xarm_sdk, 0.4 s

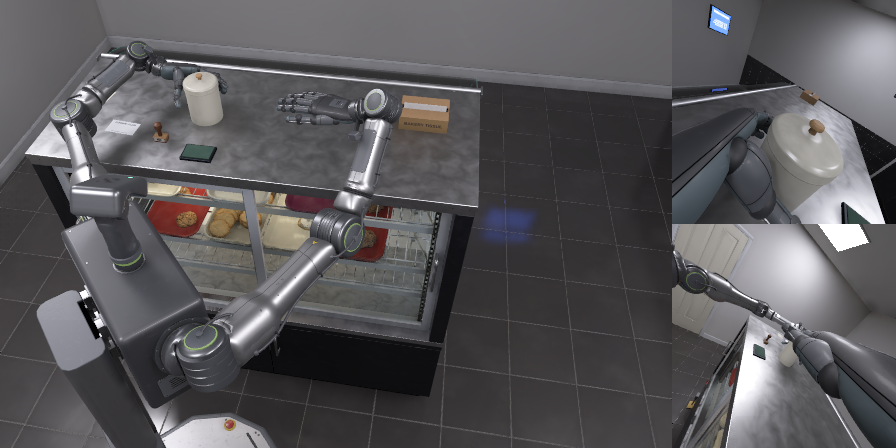R 636 172 191, -18 36 -91, -41 82 40, 35, tips 66 124 88, 32 171 115, 5 183 121, -21 172 116, -47 147 101. L 527 666 75, 0 -87 -50, -100 -1 1, 114, tips 16 28 138, 25 -140 139, 5 -140 139, -15 -140 136, -33 -137 112. Camera -34 -895 1218, 38 55 -74, 82 -58 -1
right.set_servo_cartesian([635.9, 172.0, 190.9, 156.2, 0.2, -153.3])
right.set_gripper_position(262)
right.move_thumb(66.1, 123.8, 88.4)
right.move_index(31.6, 171.0, 115.3)
right.move_middle(4.9, 182.6, 121.2)
right.move_ring(-20.6, 172.2, 116.4)
right.move_little(-47.0, 146.6, 101.4)
left.set_servo_cartesian([527.4, 666.0, 75.4, 179.4, -60.2, -89.0])
left.set_gripper_position(850)
left.move_thumb(16.4, 27.5, 137.9)
left.move_index(24.7, -139.8, 138.6)
left.move_middle(4.5, -139.6, 139.4)
left.move_ring(-15.2, -139.6, 135.6)
left.move_little(-33.1, -137.2, 111.8)

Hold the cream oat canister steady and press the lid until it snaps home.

right.set_servo_cartesian([636.0, 172.0, 190.9, 156.1, 0.2, -153.3])
right.set_gripper_position(257)
right.move_thumb(66.5, 123.4, 88.4)
right.move_index(31.6, 170.2, 115.8)
right.move_middle(4.7, 182.2, 121.4)
right.move_ring(-21.0, 172.0, 117.0)
right.move_little(-47.4, 146.8, 101.4)
left.set_servo_cartesian([527.5, 669.9, 79.0, 179.3, -60.2, -89.0])
left.move_thumb(17.7, 27.9, 137.8)
left.move_index(24.6, -139.9, 138.4)
left.move_middle(4.6, -139.8, 138.9)
left.move_ring(-15.1, -139.2, 135.6)
left.move_little(-33.0, -137.4, 111.6)
